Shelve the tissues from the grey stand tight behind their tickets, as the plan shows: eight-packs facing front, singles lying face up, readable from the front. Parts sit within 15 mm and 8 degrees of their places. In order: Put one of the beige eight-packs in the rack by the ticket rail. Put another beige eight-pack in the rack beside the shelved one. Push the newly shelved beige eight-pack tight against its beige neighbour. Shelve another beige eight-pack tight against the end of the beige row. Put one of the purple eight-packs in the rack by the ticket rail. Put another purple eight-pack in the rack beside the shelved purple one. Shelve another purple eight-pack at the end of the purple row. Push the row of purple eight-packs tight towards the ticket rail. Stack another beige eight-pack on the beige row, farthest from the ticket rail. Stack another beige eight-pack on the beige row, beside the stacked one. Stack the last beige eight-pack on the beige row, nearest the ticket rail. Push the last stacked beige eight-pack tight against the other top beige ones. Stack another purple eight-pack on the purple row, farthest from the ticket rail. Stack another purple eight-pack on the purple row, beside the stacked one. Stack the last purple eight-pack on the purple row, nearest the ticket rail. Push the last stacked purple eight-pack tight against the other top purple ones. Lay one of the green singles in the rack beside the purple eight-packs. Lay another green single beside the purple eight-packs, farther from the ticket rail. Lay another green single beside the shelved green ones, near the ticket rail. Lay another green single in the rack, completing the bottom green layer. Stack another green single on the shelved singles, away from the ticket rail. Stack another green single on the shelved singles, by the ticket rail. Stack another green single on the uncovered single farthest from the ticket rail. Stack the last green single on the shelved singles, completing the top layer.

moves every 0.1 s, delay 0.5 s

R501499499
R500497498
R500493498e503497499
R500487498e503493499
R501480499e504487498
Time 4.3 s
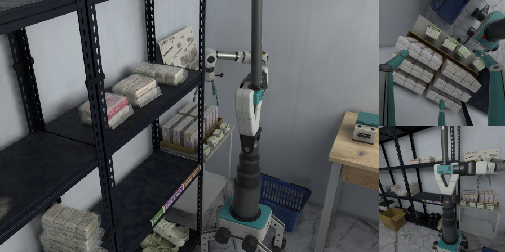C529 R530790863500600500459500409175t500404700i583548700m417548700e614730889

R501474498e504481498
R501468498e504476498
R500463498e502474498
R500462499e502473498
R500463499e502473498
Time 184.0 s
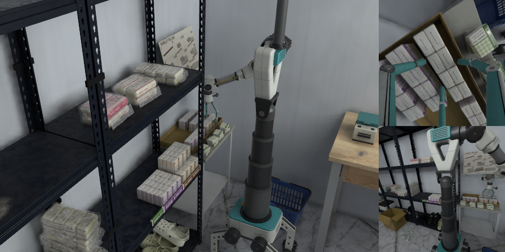C529 R530842889500600500505500400088t500449699i544525699m457525699e610733861

hold
hold
Rt500506500i489493499m507496500
Rt500508499i483489498m509495500
Rt500511499i480487497m512495500
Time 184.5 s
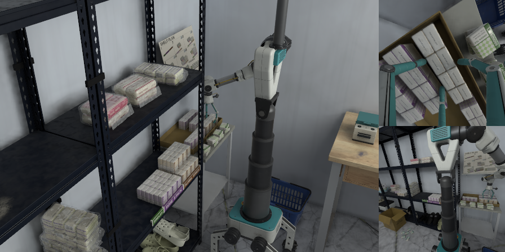C529 R530843889500600500505500400088t500449699i544525699m457525699e610733861

Rt500512499i479486496m513497500
Rt500514498i478485495m513499498
Rt500515498i479484495m514500497
hold
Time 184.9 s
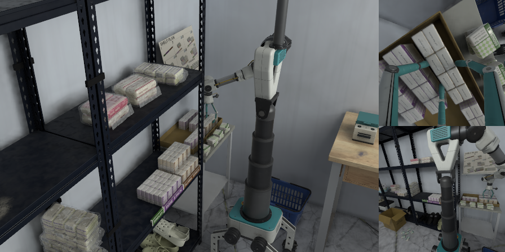C529 R530843889500600500505500400070t500459700i537522700m464520699e610733861

hold
R500482499
R500465499
R500452500
R501451499
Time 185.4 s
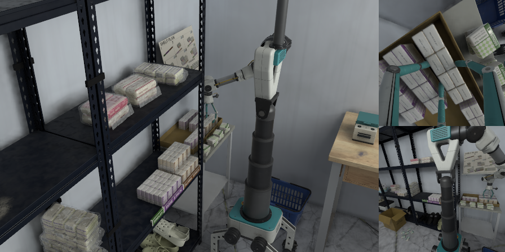C529 R530843889500600500505500400065t500462700i536522700m467518700e610733861

R501463499
hold
hold
hold
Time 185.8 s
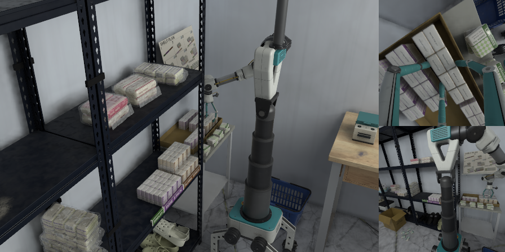C529 R530839889500600500505500400065t500463700i537522700m468519700e612732862

hold
hold
R516497490
R533496481500501499500
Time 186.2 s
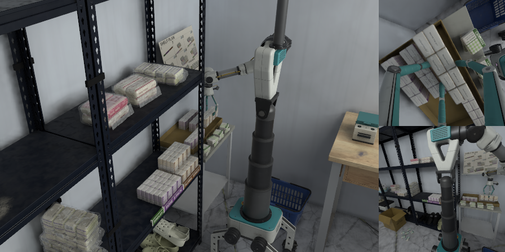C529 R530828889500600500505500400065t500463700i537522700m468519700e616727866

R553495471
R565494465499501499500
R572493461
R574493458498500498500
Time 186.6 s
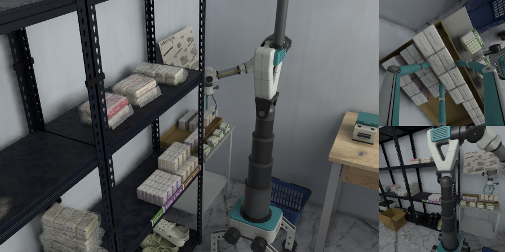C529 R530827889500600500505500400065t500463700i537522700m468519700e616727866

R574493454
R571493450498500498500
R562494441498500498500
R551494433498500498500
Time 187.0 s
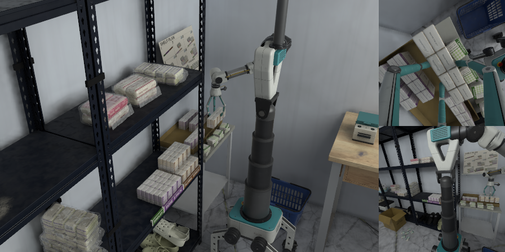C529 R546826881501600500504500400065t500463700i537522700m468519700e629724868

R533495424498500498500
R515495418
R496496416
R481497417499501499500
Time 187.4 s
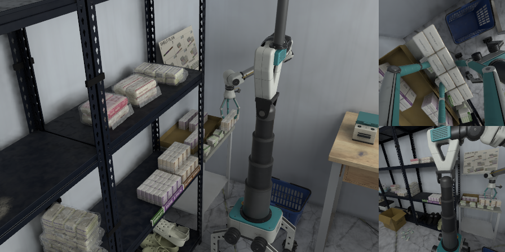C529 R568824867502600499504499400065t500463700i537522700m468519700e648713870

R470498419
R464498421
R461498421
R460498422
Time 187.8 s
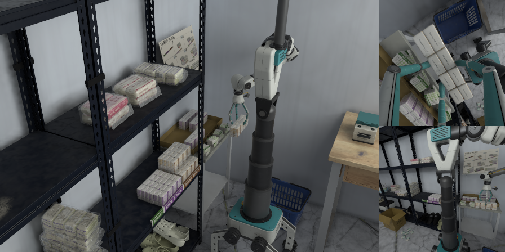C529 R578823844503600498504498400065t500463700i537522700m468519700e655710869

R460498422
R460498422
R460498422
R460498422e450539444
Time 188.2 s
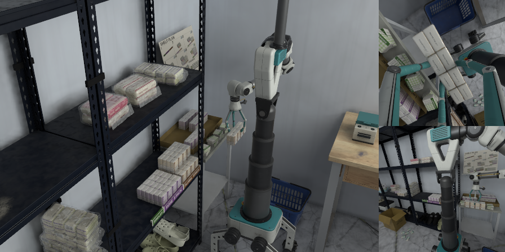C529 R571823822504600497503497400065t500463700i537522700m468519700e648728860

R460498422500501500500e450534442
R461498422
R460498422
R459498423
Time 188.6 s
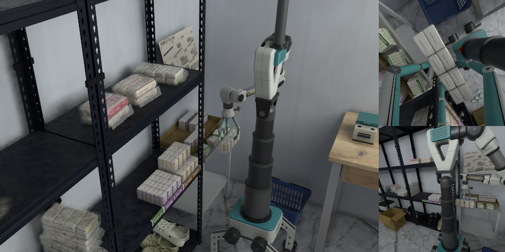C529 R557823795505600497503497400065t500463700i537522700m468519700e633746846

R455498426500500501500
R448498432
R438498445
R429498461
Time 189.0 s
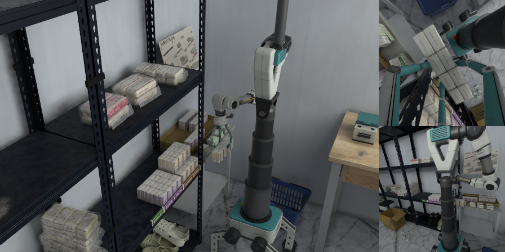C529 R544823772505600497502497400065t500463700i537522700m468519700e616758828

R423498482
R423498499
R433500512
R448503517
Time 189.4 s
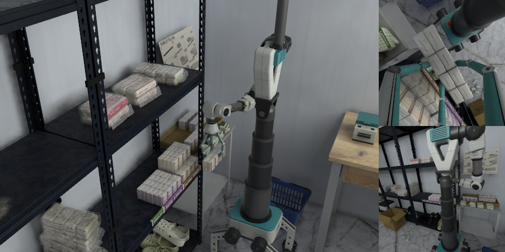C529 R531823752505600497502497400065t500463700i537522700m468519700e598762810

R469508516
R486512513
R496511508
hold
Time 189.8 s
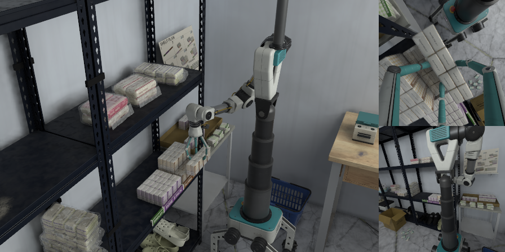C529 R505823744505600498502497400065t500463700i537522700m468519700e579757798

hold
hold
hold
Rt500496500i510506500m493504500
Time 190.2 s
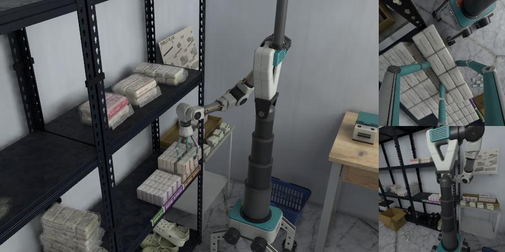C529 R495826749505600497502497400065t500463700i537522700m468519700e570753798

Rt500493500i515509500m489506500
Rt500491500i519510499m486507500
Rt500497500i506503499m495502500
Rt500503500i494497500m503497500
Rt500505500i490494501m510493500
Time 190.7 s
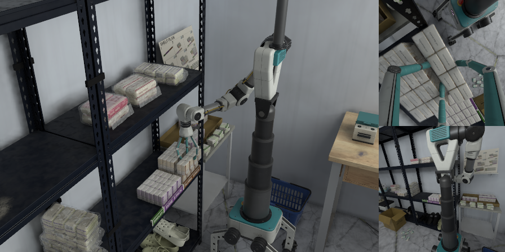C529 R495827750504600497502497400065t500464700i537522700m468519700e571753799

Rt500503500i493496500m506496500
Rm502499500
Rt500499500m499501500
hold
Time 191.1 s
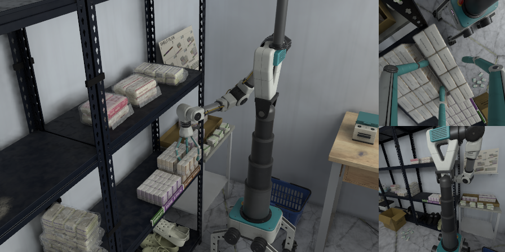C529 R495827750504600497502497400091t500456700i554532700m457525700e571753799

Ri501500500m499501500
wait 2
R502496498504500507500
R504493496508500513500
R507490495511500519500
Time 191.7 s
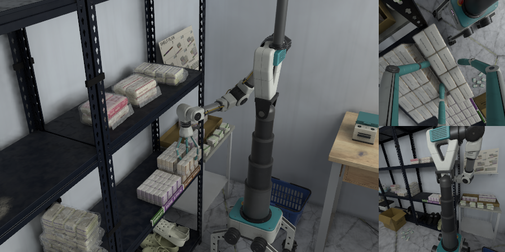C529 R495827750504600497502497400076t500460700i544526700m464521700e571753799

R507489494512500521500
R507489494512500521500
R506490494511499520500
R504492495508499515500
R502495497
R496497501
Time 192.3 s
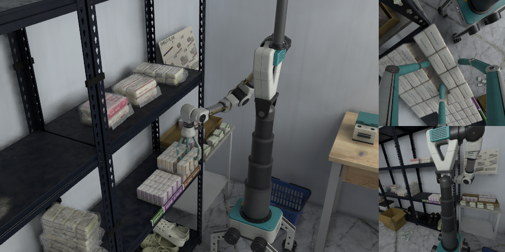C529 R495825750494600503502504400076t500460700i544526700m464521700e574755800

R490499504
R486499507
R485499507i499499499
R489499505
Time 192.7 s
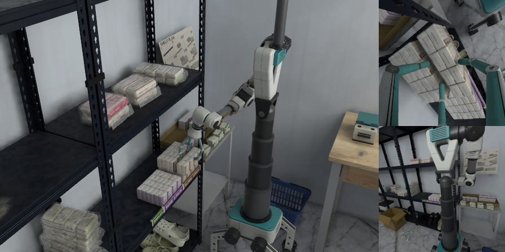C529 R495822749473595515501516401076t500460700i545526700m464521700e580757801

R493498502
R499491499
R503483497
R505478497
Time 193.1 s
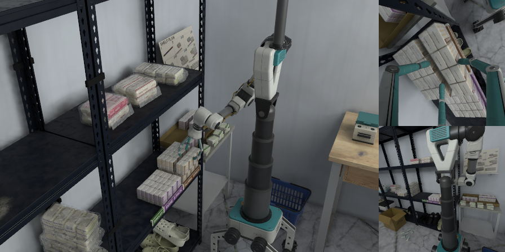C529 R493822750470594516501517402076t500460700i545526700m464521700e580757802

R505478497
R504484498i500500501
hold
hold
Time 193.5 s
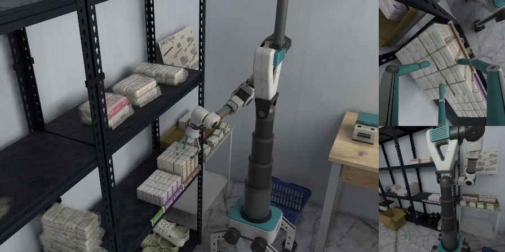C529 R490821752470594516501517402076t500460700i544525699m464521700e578756802

hold
hold
R516501491500499498500t500494500i495498500m497502500
R533504483499497496500t500489500i500500499m492504500
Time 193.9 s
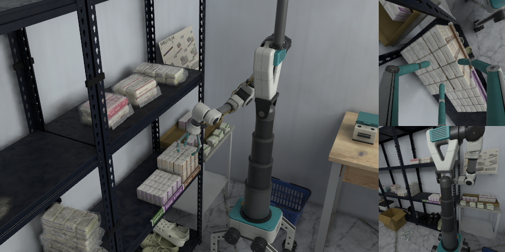C529 R492815751470594516501517401076t500460700i544525699m464521700e578756803

R554507479499494494500i501501500m493504500
R568509482499492492500
R576510493498490490500
R578510509497489488500
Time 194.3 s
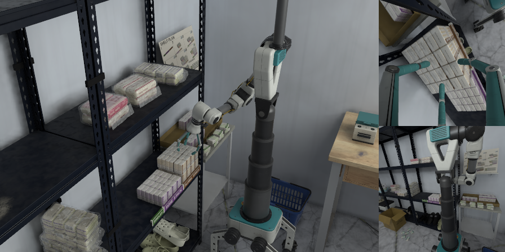C529 R492814751470594516501517402076t500460700i544525700m464521700e578756803

R573508528497488488500
R566507545496487487500
R557505559496486487500
R549503568496485488500
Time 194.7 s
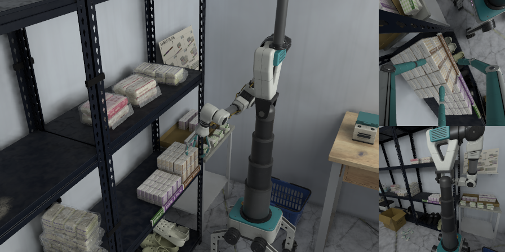C529 R505816746474596514506516402088t500449700i544526700m456525700e584759803

R543502573496485489500
R540502575497485490500
R539502576497485492500
R539502576498484495500
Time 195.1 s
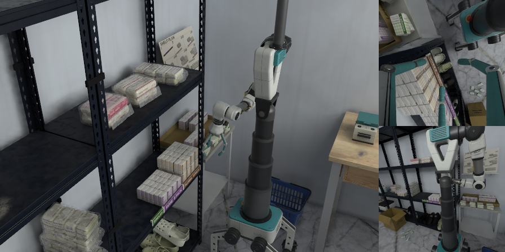C529 R529819751484598508520511403089t500449700i544526700m456525700e598761814

R540501576499484497500
R541501576500484498500
R541501576500484499500
R540501575500484500500
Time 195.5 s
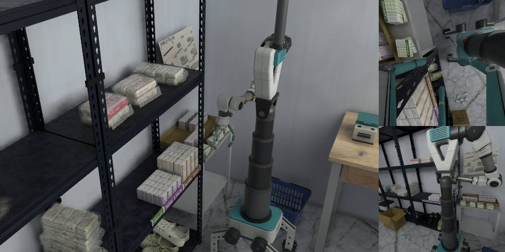C529 R546821776496600501539503408089t500449700i544526700m456525700e612754836

R540502576500484500500
R540502576500484500500
R537502577500484500500
R532502579501485500500
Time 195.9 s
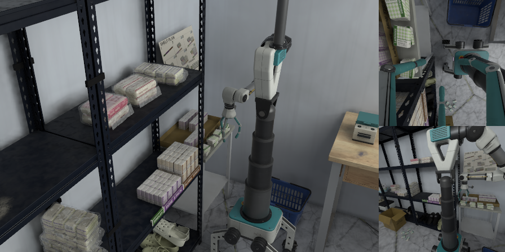C529 R559822800500600500554500416089t500449700i544526700m456525700e626739856

R521503581501485501500
R508505582502486502500
R488506579502486503500
R471508574503487504500
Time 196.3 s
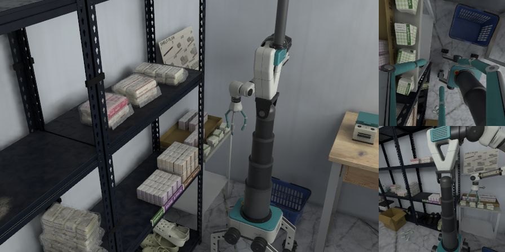C529 R570823821500600499566499425089t500449700i544526700m456525700e641719868

R453508565503488505500
R441509555503489505500
R432509547503489505500
R428509542504491505500
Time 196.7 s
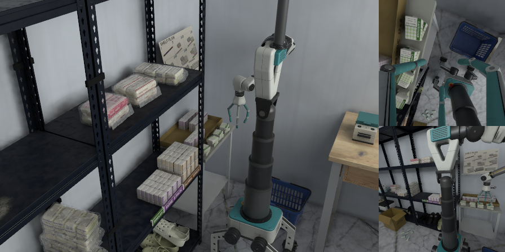C529 R578825849499600500579501439089t500449700i544526700m456525700e650703874

R425508539504494505500
R425508538504497505500
R425508538503498505500
R427509537503499505500
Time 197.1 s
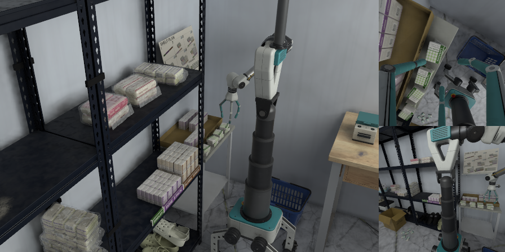C529 R564828870494600502586506450089t500449700i544526700m456525700e645703875

R436507532503500504500
R448505525
R467502515502500502500
R483500508
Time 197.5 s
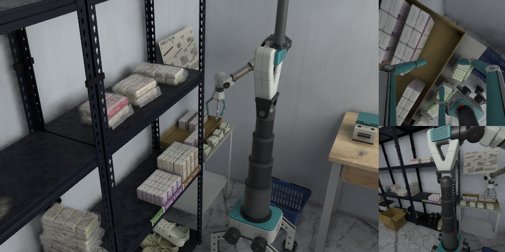C529 R540831883489599505589512456089t500449700i544526700m456525700e630712874

hold
hold
hold
hold
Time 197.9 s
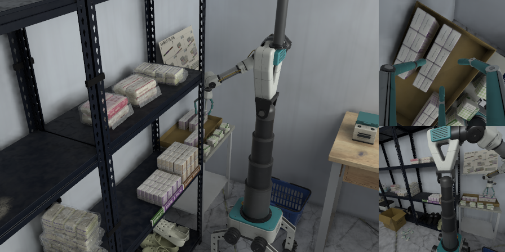C529 R521834894486599506589516456089t500449700i544526700m456525700e613719871

R500510498
R500520498
R500529498
R500530498
R501523498501500501500
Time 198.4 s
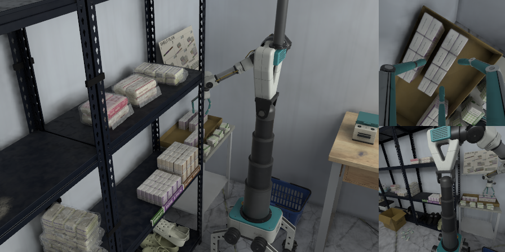C529 R518834895485599507589517457089t500449700i544526700m456525700e609720870

hold
hold
hold
hold
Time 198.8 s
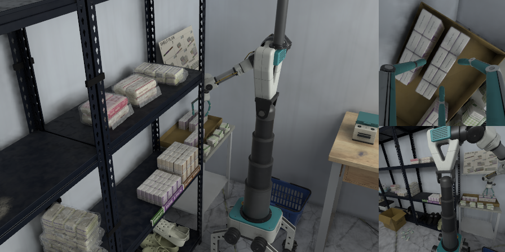C529 R517839895485599507589517457089t500449700i544526700m456525700e606723868

hold
Rt500515500i489493500m511494500
hold
hold
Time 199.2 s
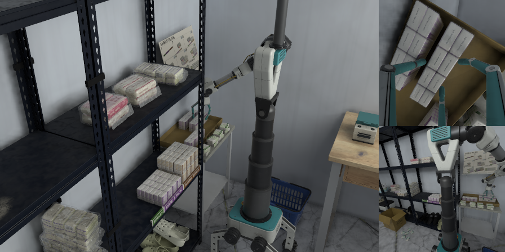C529 R518845895484598508588518457089t500449700i544526700m456525700e605726865

Rt500512499i492494499m507494499
Rt500517497i489491498m510491498
Rt500522496i486488497m512488497
Rt500526495i484484496m514484497
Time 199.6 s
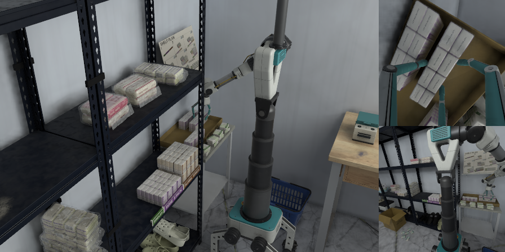C529 R518846895484598508588518457082t500453700i541524700m459524700e605726865

Rt500526494i483481495m516481495
Ri482478495m518478495
hold
hold
R500481499
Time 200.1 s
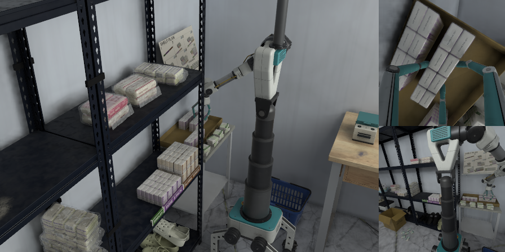C529 R518845895484598508588518457068t500461700i534523700m465523700e605726865

R500465499
R500452499
R501451498
R501463498
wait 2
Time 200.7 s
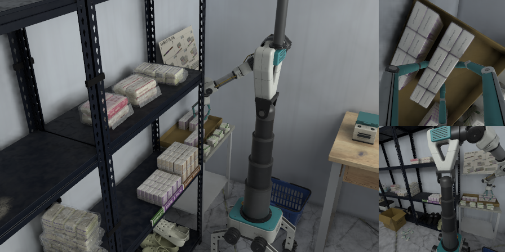C529 R518844895484598508588518457066t500460700i532521700m467521700e605726865

hold
hold
hold
R516497490500509500500
